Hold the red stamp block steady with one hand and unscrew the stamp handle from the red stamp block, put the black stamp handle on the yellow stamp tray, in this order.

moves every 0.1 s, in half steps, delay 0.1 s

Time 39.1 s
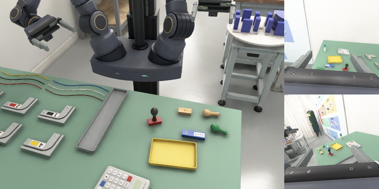C541 R425590434579510439438517423110e408533520 L553580435472519406404502529110e528550554

hold
R506502497500498500500 L499502499501502496500
R511506494500496503494 L494504494500506489495
R523516486500494506500 L484508487500512477500
R534526477500490508492 L476514482501518462489
R547536467500484511500 L467520476500526446500
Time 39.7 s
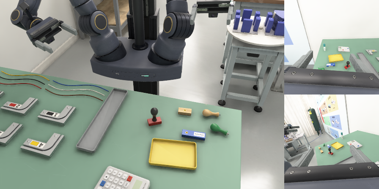C541 R428593431581513442441515421097e407533518 L551582433469523408407514535100e531549553

R559544460500478514492 L459526470500536435494
R568550455499476516500 L453530465498544428500
R569552453499476516491 L452532463496550428494
R568552455499476516500 L452532466493554431500
R571554455499474516492 L452532466491558429494
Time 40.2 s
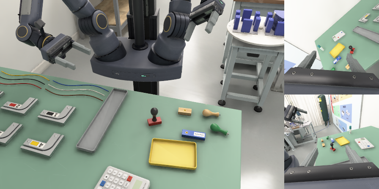C541 R445606420589524460457508410079e399537501 L539589424457545422453563562087e544543545

R571552455499474516500 L452532466490558434500
R571552455499474516492 L453534468490560436493
R568554457499474513500 L456534468490564439500
R566556459499474513492 L456534468487566442494
R565556460499474513500 L457536469487566445500
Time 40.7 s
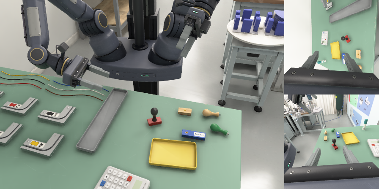C541 R464621407592535483481502402056e398547476 L526599414453568444536573558068e557535524

R566558462497474511494 L457536472487568445494
R564560464499474510500 L460536472489570446500
R564562470499474510500 L462538473489572449494
R561566476497474508500 L463542472490574451500
R552562481497476508500 L465542473493574453494
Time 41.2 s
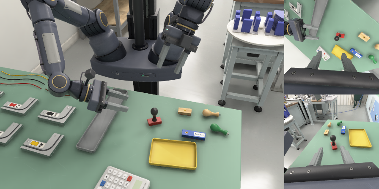C541 R483639397589545507507500400049e409561452 L515610406461585465590543504056e563533498

R542554489499480507500 L467544476497574455500
R533548496499486504500 L469548477498576456500
R520536500499492501500 L472552480501578459500
R511522503 L474554483506580460500
R506508503 L482554487508578466500
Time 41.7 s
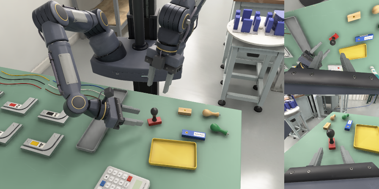C541 R492652394585548519522500402049e419574441 L507623399482597486578506438050e562537469

R503502503 L487552490511572472500
L493544496510556479500
L497540500507540484500e486528452
L500528503503520492500e494520472
L500516503
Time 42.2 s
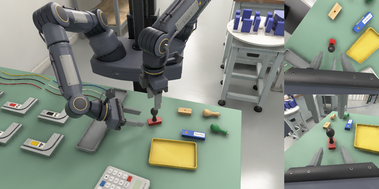C541 R492653394586548519521500402049e419575440 L504636397500600500535500406050e555546449

L500506503500500500500
hold
hold
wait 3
R499498504 L500498503
hold
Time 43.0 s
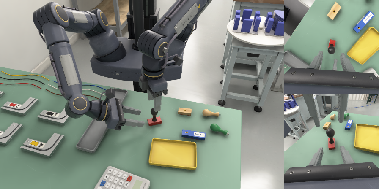C541 R492653394586548519521500402049e419575440 L504638397500600500535500406050e555547447

hold
R501498501 L500498503500504500500
R508500503 L499500501500522500500
R514504506 L499504501500544500500
R523510508500498500500 L500508503500570500500
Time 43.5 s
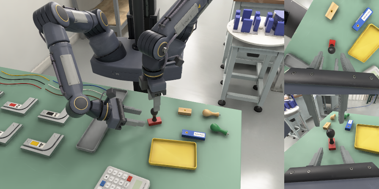C541 R493653395586548519521500402049e420575440 L504638397500600500524500403050e555547447

R528512508500498500495 L500512503500590500500
R530514507500498500500 L500514503500598500500
R528514508500498500493 L500512503499598501500
R524512507 L500512503497598500500
R520510506 L500512503499602499497
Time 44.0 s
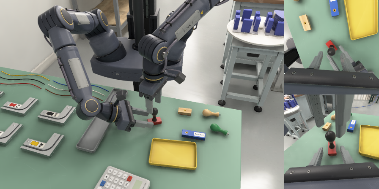C541 R501657396585548520523500403043e423577438 L504642397500600500442500419050e559551444

R510508504 L500512500500600500500e520528477
R506504503500500500460 L500512500500598500500e521530479
R503502503500500500460 L500512500500600500500e518528482
R500500503500500500472 L499512501500602500495e517528483
L499512501499600501500e517528483
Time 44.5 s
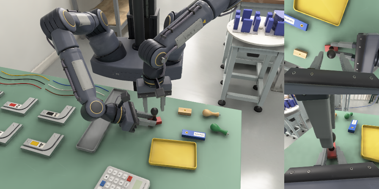C541 R503658397585548520523500403024e425579437 L504645397500600501400500501042e564558439

L500512503499596501500e516526484
L500510503499578499500e511524486
L499506501499556499500
L497502503500530500500
hold
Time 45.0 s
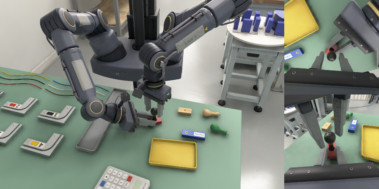C541 R503658397585548520523500403024e425579437 L504648397500600500425500566042e567564435

hold
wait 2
L500498500500500500460
L500498500500500500460
L499498501500500500460
hold
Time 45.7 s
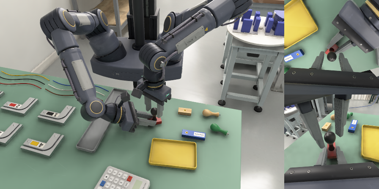C541 R503658397585548520523500403024e425579437 L504648397500600500426500567042e568564435

hold
L500500503500500500472
hold
hold
L500500503500490500500
L500500503500474500500
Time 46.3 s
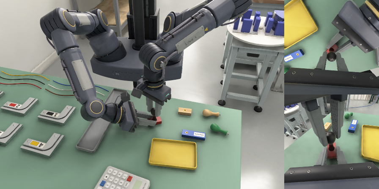C541 R503658397585548520523500403024e425579437 L504648397500600500426500567026e568564435

L499500501500448500500
L499500501500416500500
L499500501500396500500
L497500503500390500500
L497500503500390500500
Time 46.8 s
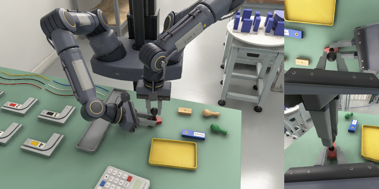C541 R503658397585548521523500403024e425579437 L505648397500600500400500504026e564560437

L497500503500390500500e484484507
L497500503500390500500
L497500503500390503500
L496500501499392501500
L496500501500392500500
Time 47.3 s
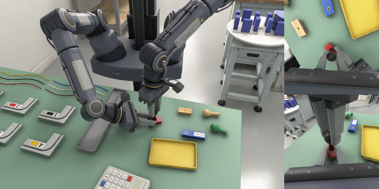C541 R503658397585548520523500403024e425579437 L505648397500600500446500416026e560554440

L496500501500390500500
L496500501499390501500
L494500500499392501500
L494500500499392501500
L496500499500390500500e480492503
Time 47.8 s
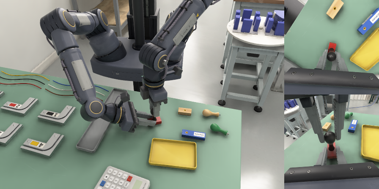C541 R503658397585548520523500403024e425579437 L505648397500600501545500411026e553549444

L496500499499392501500
L496502499499392501500
L496502499499392501500
L499500499499392501500
L499500499499394501500
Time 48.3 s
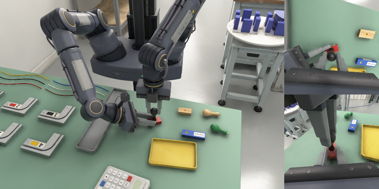C541 R503658396585548520523501403024e425579437 L504648397500600500600500493026e547546446

L499500499499390501500
L499498499499388501500
L499498499499388501500
L500496500499390501500
L501496499499392501500e479494507
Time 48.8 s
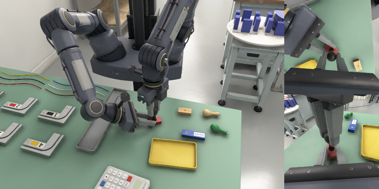C541 R503658396585549520523500403024e425579437 L504648397500600501556500583026e539543449

L500496500500392500500
L500496500499390499500
L500494500499392499500
L500494500499392499500
L500494500499392499500
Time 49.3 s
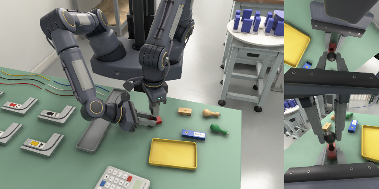C541 R504658397585548520523500403024e425579437 L504648397500600501458499591026e532541452

L499494501497418500500
L500494503499458501500
hold
L501496501500500500500
hold
L500498503500500500500
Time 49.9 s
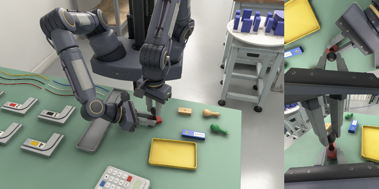C541 R503658397585548521523500403024e425579437 L504647397500600500420500561026e527540454

hold
hold
hold
L500498503
hold
hold
hold
L500498503500500500510
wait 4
